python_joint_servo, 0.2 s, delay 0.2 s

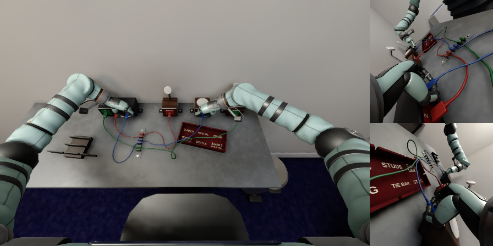R joints 52 44 -53 87 112 -58 -51, 507 -78 29, 19 19 -96, -9 98 17, 0, tips 17 30 89, 15 49 91, 5 38 52. L joints 43 48 -29 72 130 -99 -48, 501 257 30, -5 -10 -99, 4 99 -11, 5, tips 16 -26 90, 15 -50 91, 6 -38 53. Torso joints 243. Base. Head 0 50. Camera 133 1 555, 54 0 -84, 0 -100 0
right.servo_j([0.913, 0.770, -0.923, 1.524, 1.961, -1.006, -0.884])
right.gripper.move(0.000)
right.move_thumb(0.017, 0.030, 0.089)
right.move_index(0.015, 0.049, 0.091)
right.move_middle(0.005, 0.038, 0.052)
left.servo_j([0.754, 0.844, -0.510, 1.254, 2.273, -1.728, -0.831])
left.gripper.move(0.005)
left.move_thumb(0.016, -0.026, 0.090)
left.move_index(0.015, -0.050, 0.091)
left.move_middle(0.006, -0.038, 0.053)
torso.move(0.243)
base.move(0.000, 0.000, 0.000)
head.move(-0.002, 0.871)

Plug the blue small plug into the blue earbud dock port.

right.servo_j([0.916, 0.773, -0.921, 1.524, 1.965, -1.009, -0.880])
right.move_thumb(0.018, 0.051, 0.076)
right.move_index(0.021, 0.027, 0.074)
left.servo_j([0.757, 0.842, -0.511, 1.248, 2.274, -1.730, -0.832])
left.gripper.move(0.000)
left.move_thumb(0.015, -0.035, 0.086)
left.move_index(0.018, -0.040, 0.085)
